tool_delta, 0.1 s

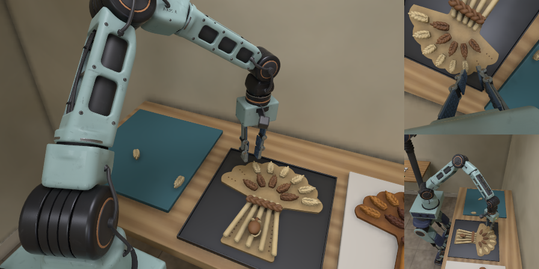R 139 590 693, 0 100 1, -95 0 -32, 30. Base. Camera 674, -1 60 80, 100 1 0

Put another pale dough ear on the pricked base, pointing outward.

R498527494500500467500
